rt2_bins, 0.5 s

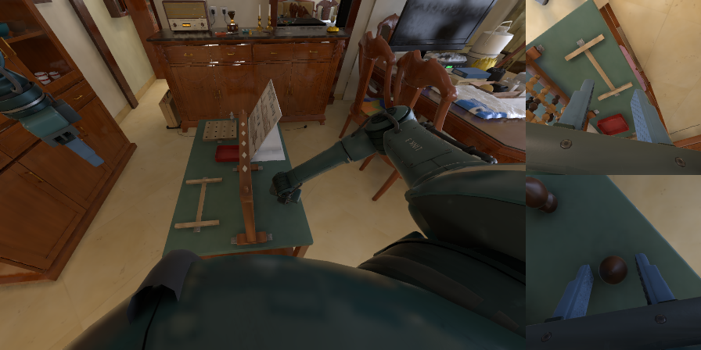R 454 -297 35, 28 -31 -91, -75 -67 0, 50. L 539 207 382, 6 -11 -99, 88 48 0, 44. Base. Head -24 48. Camera 102 -32 651, 61 -27 -74, -40 -91 0

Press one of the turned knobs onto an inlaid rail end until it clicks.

0 129 127 125 127 127 128 220 128 128 128 128 128 128 154 128 128 128 128 128
